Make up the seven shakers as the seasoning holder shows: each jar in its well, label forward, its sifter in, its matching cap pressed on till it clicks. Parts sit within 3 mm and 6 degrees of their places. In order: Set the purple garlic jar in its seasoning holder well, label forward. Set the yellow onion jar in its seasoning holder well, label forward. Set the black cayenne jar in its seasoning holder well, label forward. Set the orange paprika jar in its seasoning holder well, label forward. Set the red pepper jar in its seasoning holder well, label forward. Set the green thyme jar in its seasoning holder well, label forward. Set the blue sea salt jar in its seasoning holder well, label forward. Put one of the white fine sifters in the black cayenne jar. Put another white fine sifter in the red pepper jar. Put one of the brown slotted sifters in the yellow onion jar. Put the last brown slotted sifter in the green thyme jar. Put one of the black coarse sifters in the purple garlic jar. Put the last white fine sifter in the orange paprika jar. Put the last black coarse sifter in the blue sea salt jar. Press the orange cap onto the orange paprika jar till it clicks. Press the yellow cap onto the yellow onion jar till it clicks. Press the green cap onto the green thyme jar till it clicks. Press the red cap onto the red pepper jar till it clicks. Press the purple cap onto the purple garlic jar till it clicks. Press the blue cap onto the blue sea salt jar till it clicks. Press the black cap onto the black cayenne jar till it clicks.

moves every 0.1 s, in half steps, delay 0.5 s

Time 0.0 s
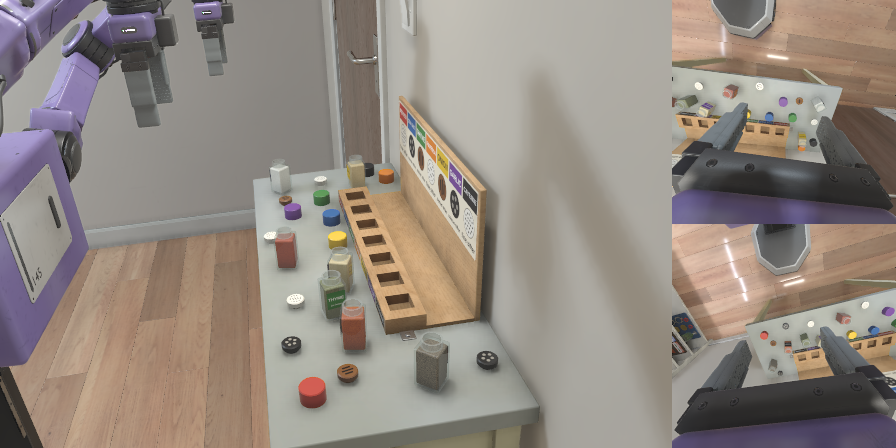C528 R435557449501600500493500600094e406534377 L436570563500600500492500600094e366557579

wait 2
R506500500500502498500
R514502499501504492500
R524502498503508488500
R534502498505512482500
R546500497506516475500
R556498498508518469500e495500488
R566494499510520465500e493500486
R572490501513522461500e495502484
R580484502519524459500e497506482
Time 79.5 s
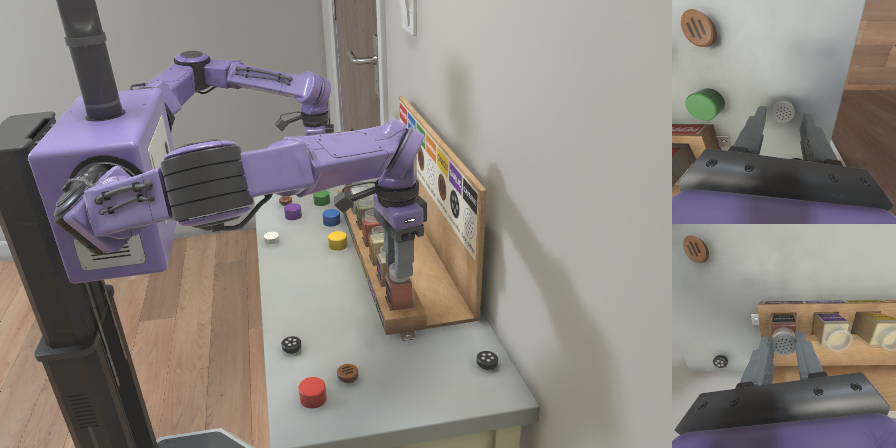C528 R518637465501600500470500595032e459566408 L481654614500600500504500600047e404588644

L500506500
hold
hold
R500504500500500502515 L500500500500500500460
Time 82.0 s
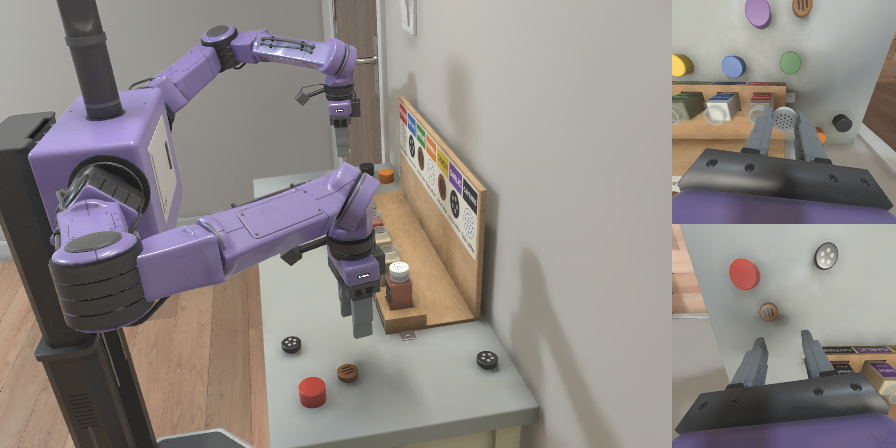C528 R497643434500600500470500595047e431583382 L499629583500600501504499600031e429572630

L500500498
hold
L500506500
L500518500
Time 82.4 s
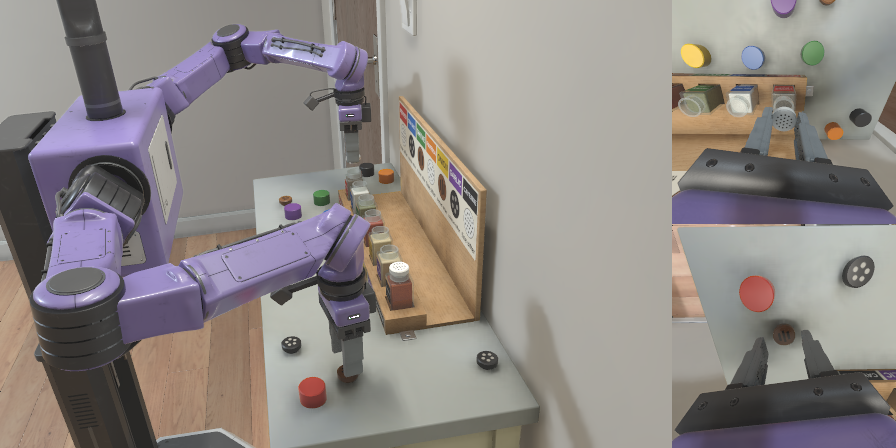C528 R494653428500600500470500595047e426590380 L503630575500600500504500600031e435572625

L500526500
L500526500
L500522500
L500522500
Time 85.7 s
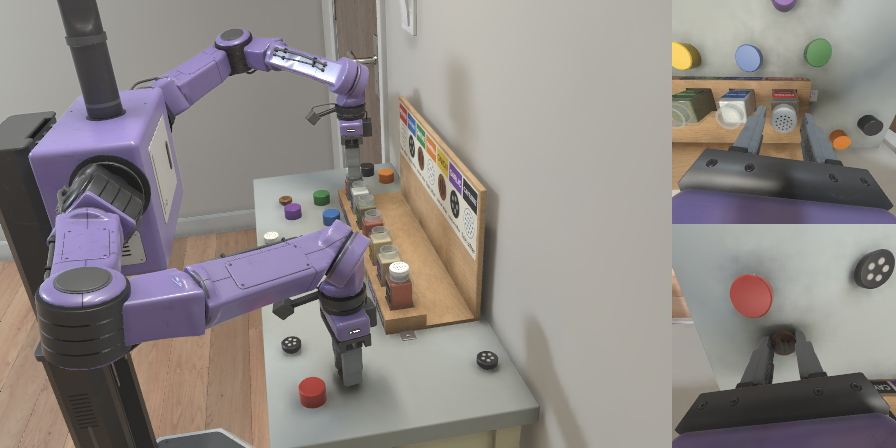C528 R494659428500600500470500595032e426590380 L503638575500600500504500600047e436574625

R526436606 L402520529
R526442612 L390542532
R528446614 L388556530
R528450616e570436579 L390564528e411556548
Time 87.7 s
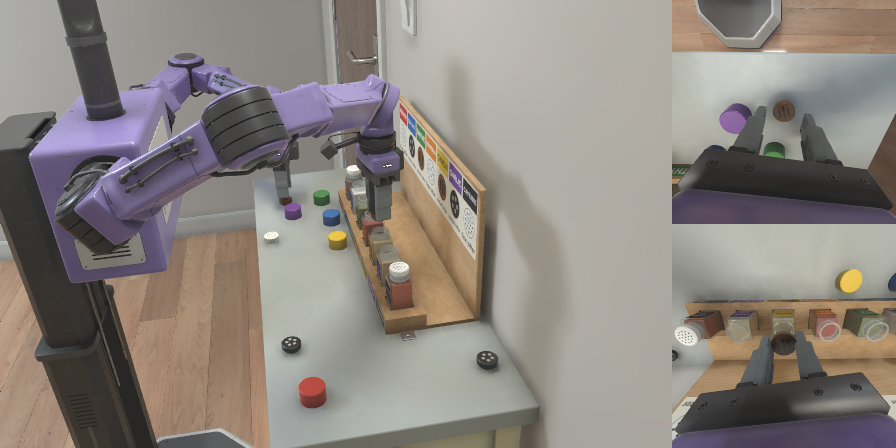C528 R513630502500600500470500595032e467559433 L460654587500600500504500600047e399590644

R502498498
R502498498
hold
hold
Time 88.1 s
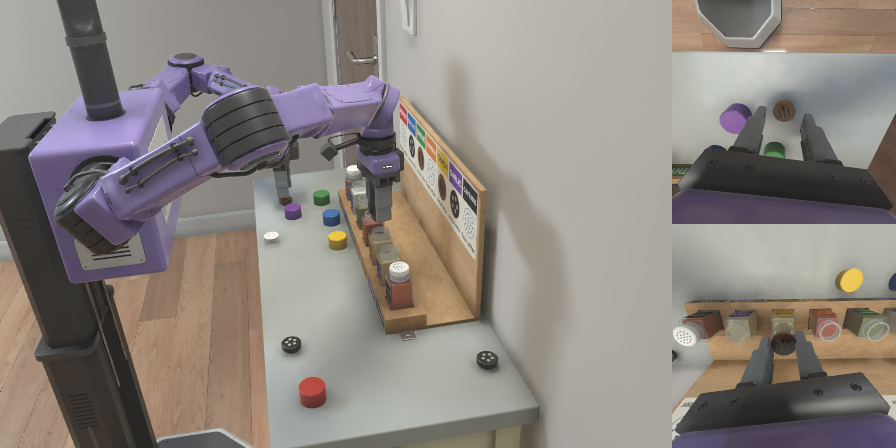C528 R513630502500600500470500595032e468559433 L460654587500600500504500600047e399590644

R498512498
R498524498
R498530498
R500526500
R500524500
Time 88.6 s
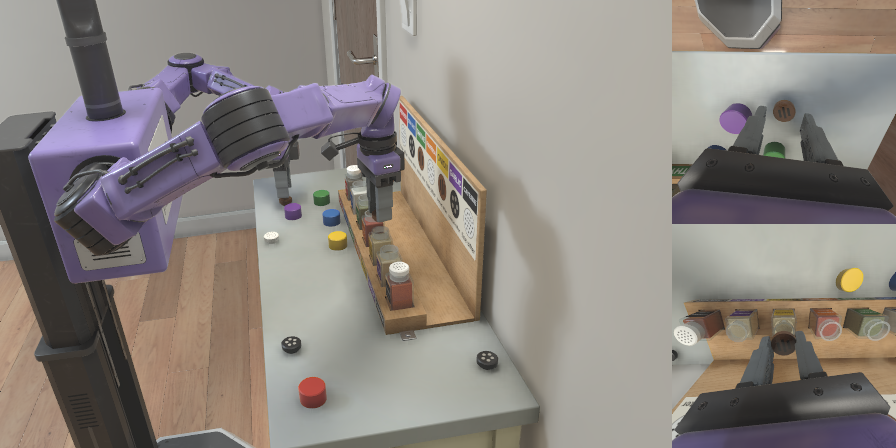C528 R513630502500600500470500595032e467559433 L460654587500600500504500600047e399590644

R500522502
R500522500
R500522500
R500522498e508514497
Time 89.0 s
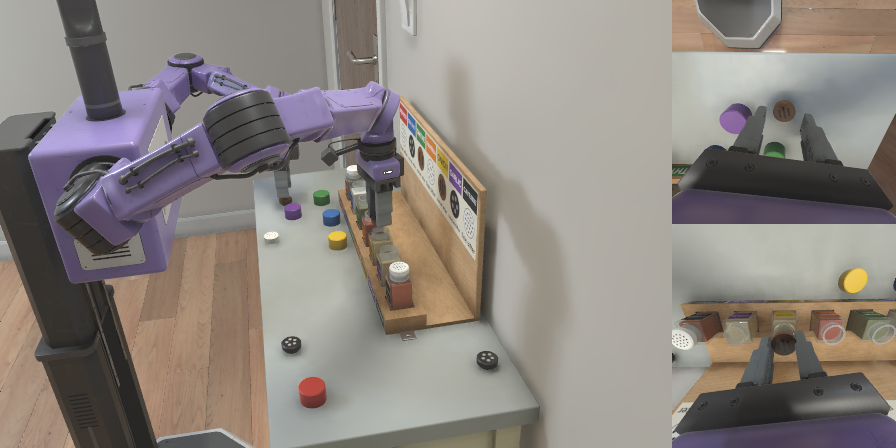C528 R513633502500600500470500595032e468560433 L460654587500600500504500600047e399590644

hold
R500514498
R500508498
R500506498
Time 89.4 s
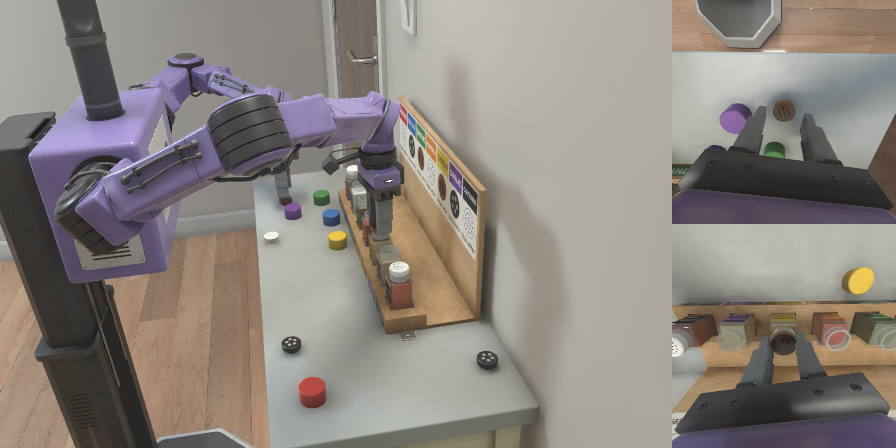C528 R513637502500600500470500595032e469561434 L460654587500600500504500600047e399590644

hold
hold
L500516500
L502530500
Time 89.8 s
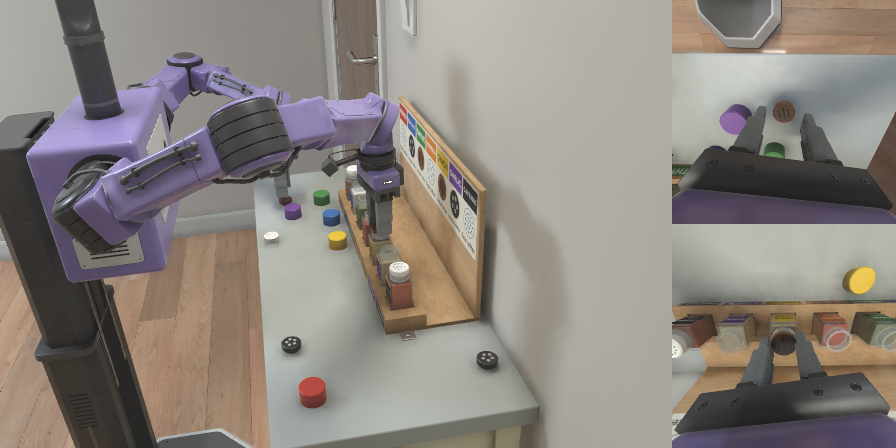C528 R513637502501600500470500595032e469562433 L459653587500600500504500600047e399589644

L502534500
L500526500
L500514500
hold
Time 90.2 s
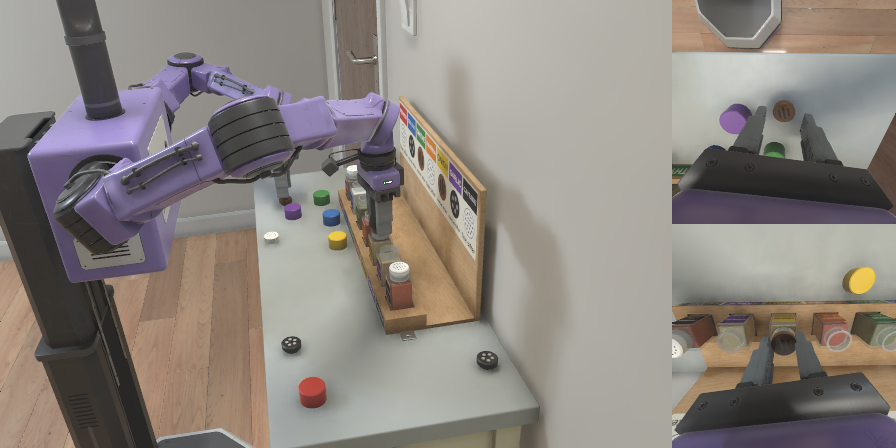C528 R513637502501600500470500595032e469562433 L459654587500600500504500600047e399589644

L502502500
hold
R500504500500500502516 L502502500500500500460
L500500498500500500460
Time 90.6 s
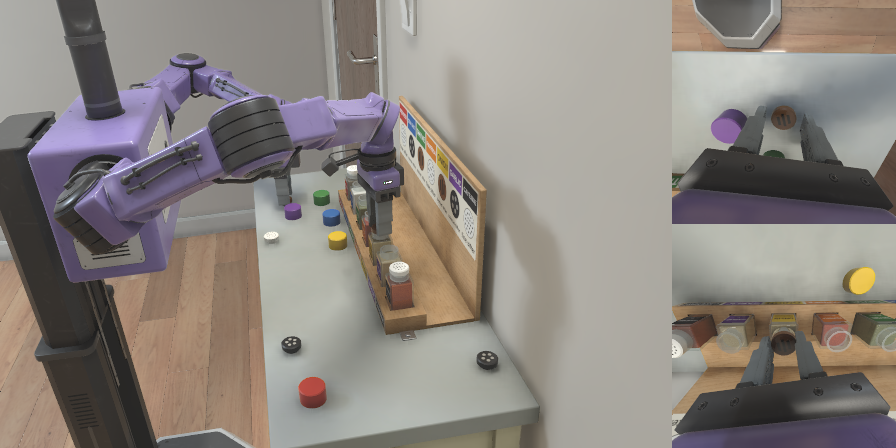C528 R513637502501600500470500595032e469562433 L459659587500600500504500600047e400590644

L500500498500500500463
hold
R500488500 L500490500
R500468500 L502472498
R496448494 L511446489
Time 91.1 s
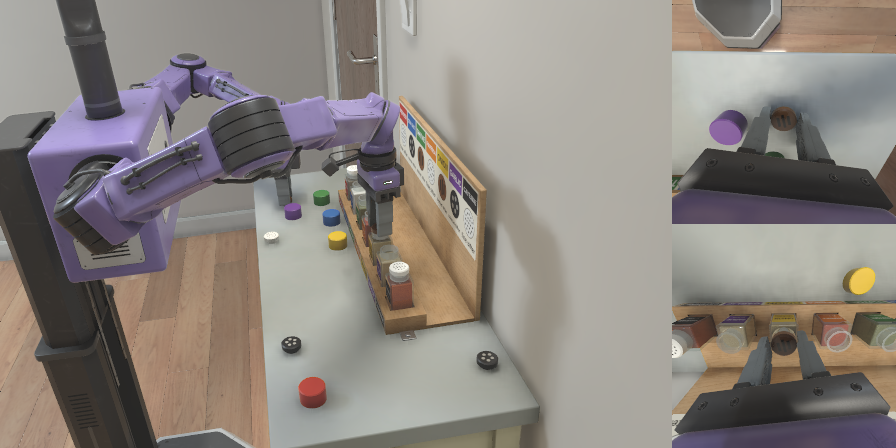C528 R513638502500600500470500595048e469562433 L460660587500600500504500600032e400590644

R487436483498500502500e481474483 L522424476
R471442462498500504500e473476462 L537414461
R451460433498500506500e463480436 L550416448
R434486412497500508500e456490415 L564424435
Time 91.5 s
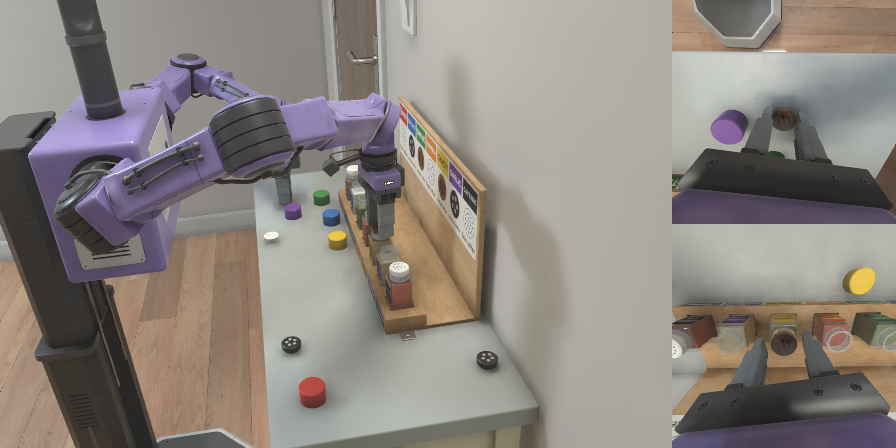C528 R513637502500600500470500595048e469562433 L460659587500600500504500600031e400590644

R425506399497500510500 L571434429
R423522397497500512500 L575444423
R423534399497500512500 L577454422498500500500e590452438
R423542403495500510500 L579462420e587464432
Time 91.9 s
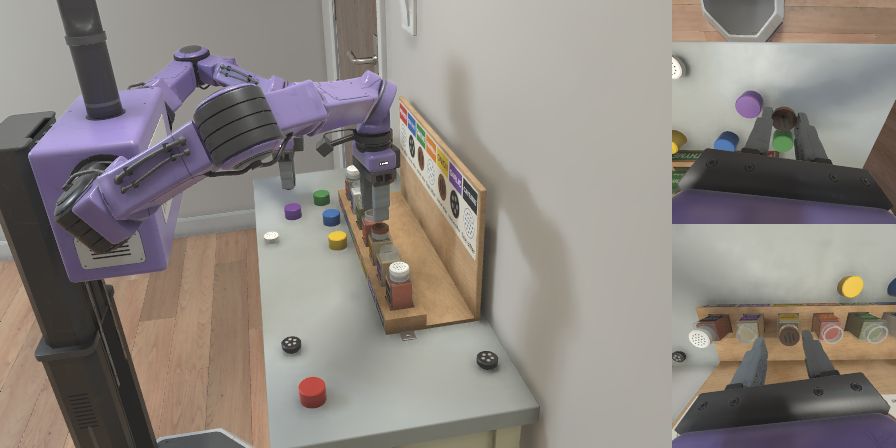C528 R510626498499600500470500595048e466558430 L464645583500600500504500600031e405585643

R423548403495500510500 L583470420e585472426
R425554405497500510500 L584476418e581478420
R427560407497500510500 L584482418e576484414
R432566413497500510500 L582490418e570494413
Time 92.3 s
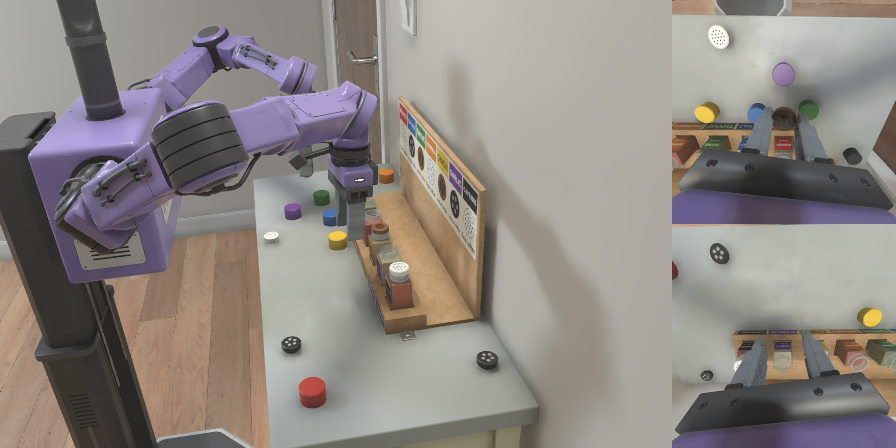C528 R497627480493600498470500595048e457557414 L477633569500600501504499600031e421573635

R438572420497500510500 L581500422e564502413
R449572437497500508500 L568510435e553510424
R465562458 L549520454
R480544477 L528522476
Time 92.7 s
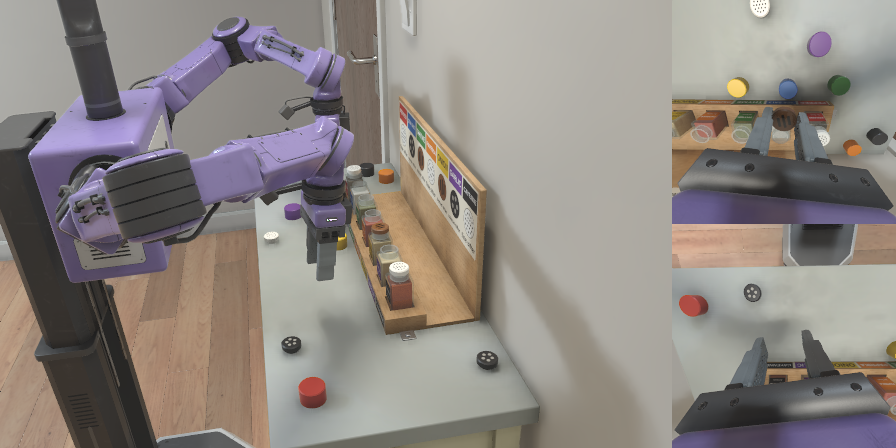C528 R483636463488599496470500595048e446564397 L492628555499600500504500600031e438567621

R491522493 L514514493
hold
hold
hold
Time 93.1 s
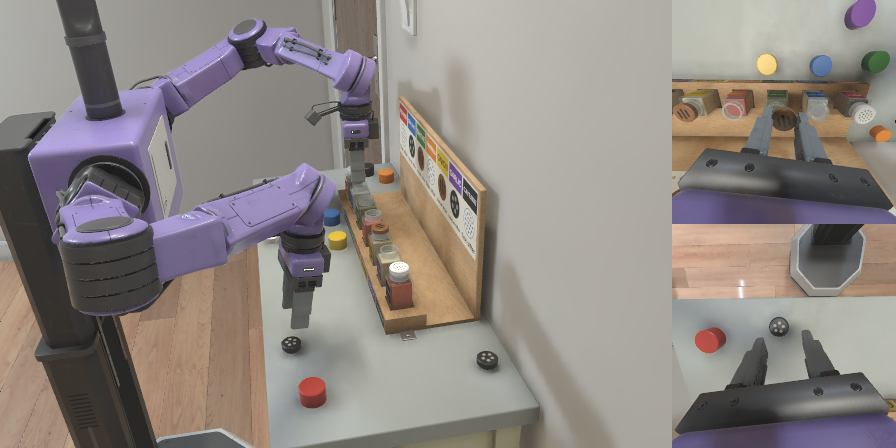C528 R473649449483598495470499595048e435577385 L506628540499600500504500600031e450566605

hold
L500512502
L500524504
L498530504
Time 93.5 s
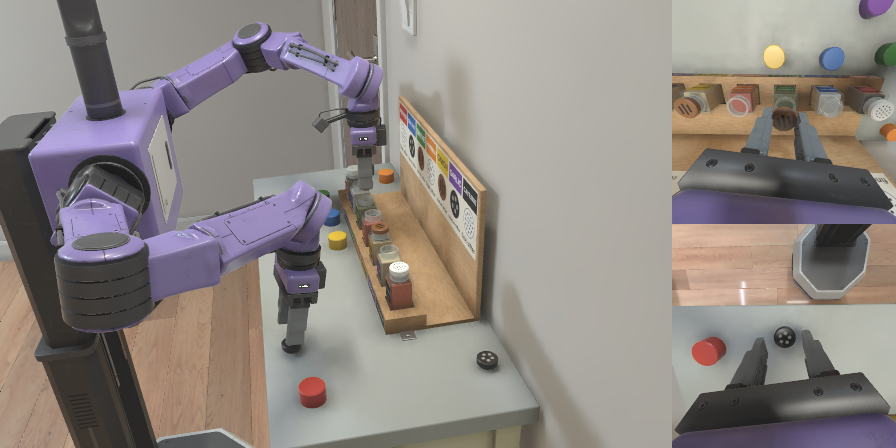C528 R471653447482598494470500595048e433582384 L508630539500600500504500600031e452568601

L500526502
L500522500
L500520500
L498522500e504516504
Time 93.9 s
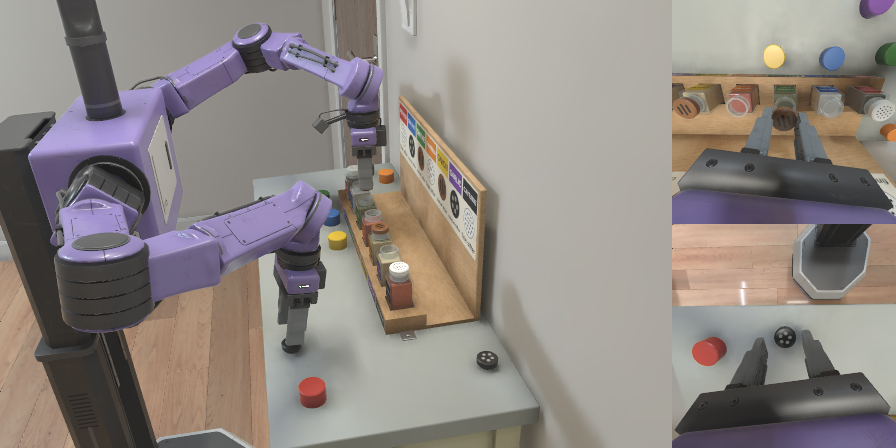C528 R471653447482598494470500595048e433581384 L508631539500600500504500600031e452568601

L500524500
L500522500
L500522500
L500514502
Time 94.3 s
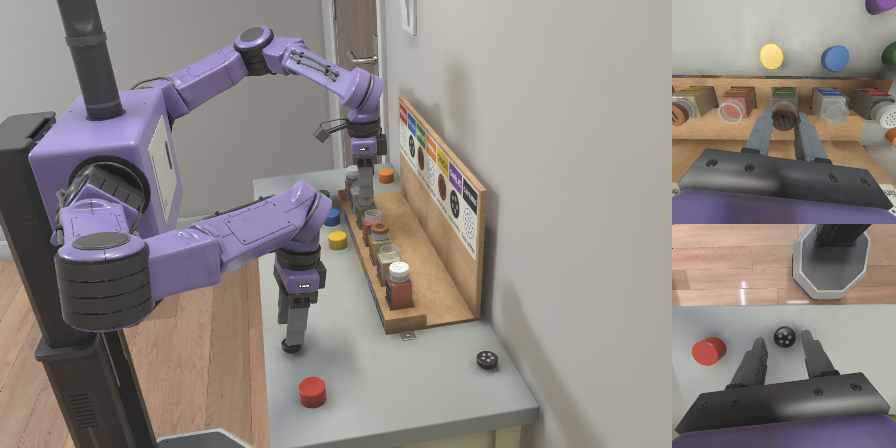C528 R471653447482598494470500595048e433581384 L508636539500600500504500600031e453570601

L500506502
hold
hold
hold
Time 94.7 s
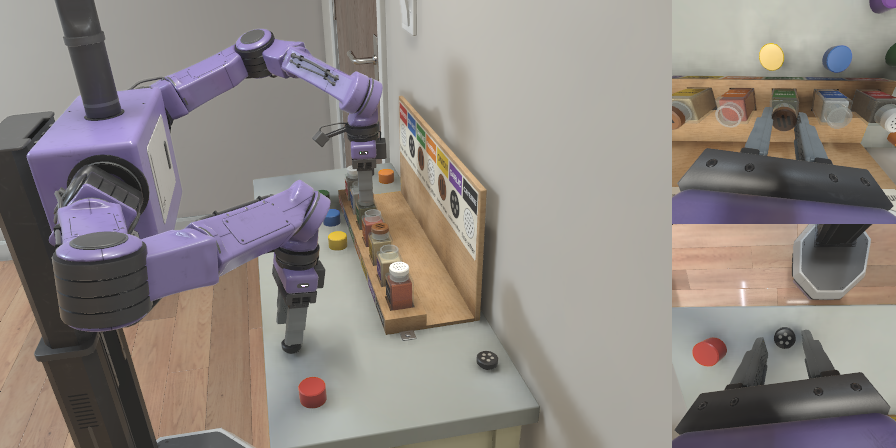C528 R471652447482598494470500595048e433581384 L508637539500600500504500600032e453572601

R500518500
R502534500
R502540500
R502528500
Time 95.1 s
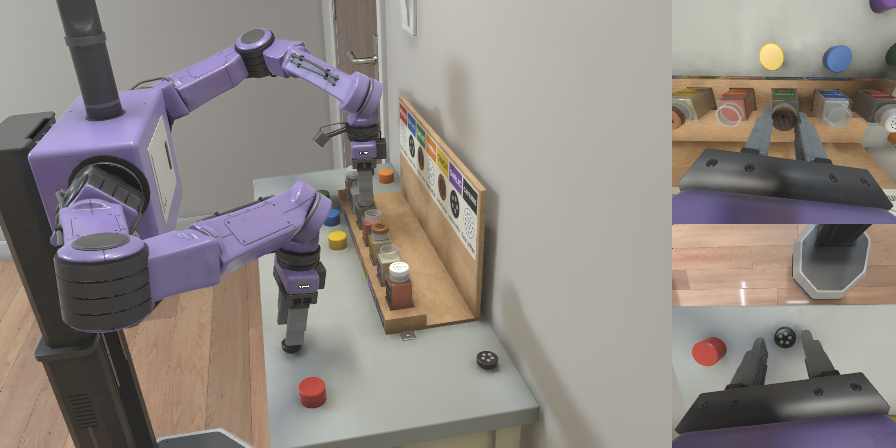C528 R471653447482598494470500595048e433581384 L508637539500600500504500600032e453571602

R500516500
R500506502500500500500
hold
hold
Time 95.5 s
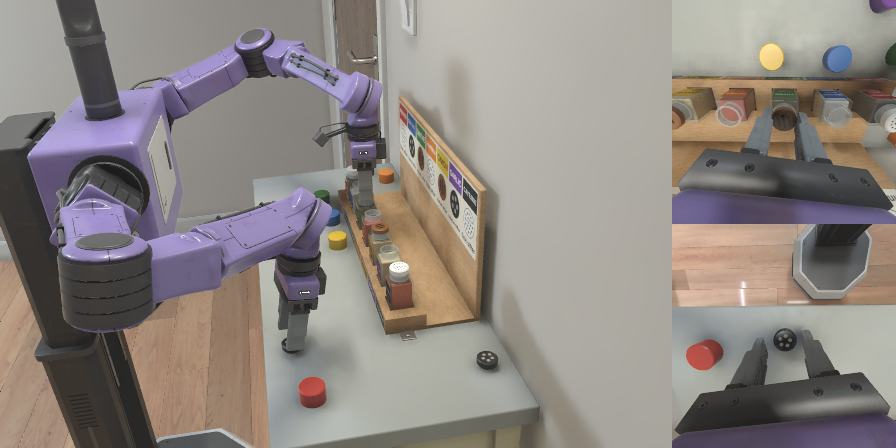C528 R471656447482598494470500595048e434582384 L508637539500600500504500600032e453571602

hold
R502500500500500500460 L500504500500500500515
R502500500500500500460
R500500500500500500460
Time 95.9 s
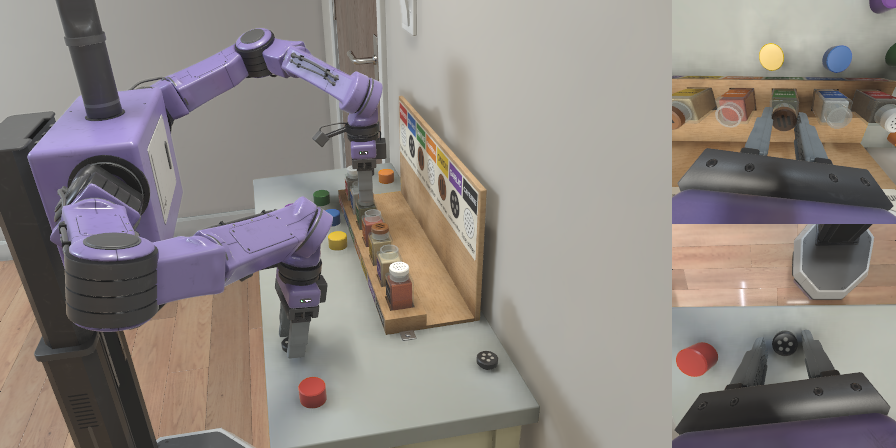C528 R471659447482598494470500595048e435582384 L508637539500600500504500600032e453571602

R500500500500500500490
R500490500500500500490 L500488500
R500474500500500500490 L500470500
R511452509500502500500e504486506 L494454500
R528434524500506500500e523464518 L480446501e487476509
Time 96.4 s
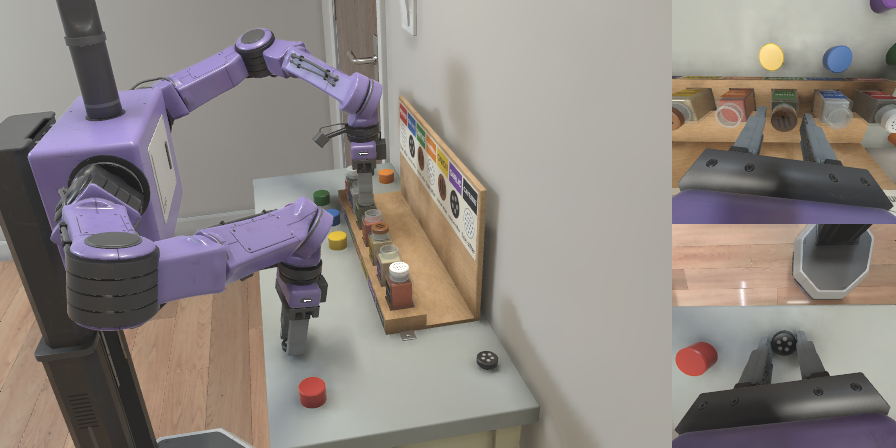C528 R471659447482598494470500595032e435582384 L508638539500600500504500600047e453571602

R547426539500510502500e545442537 L454456503e478476524
R562428552500514502500e556430552 L424476505e469478538
R572434561500516500500e561432564 L398502507e463482547
R579440567500518498500e561440570 L384520506e461488551
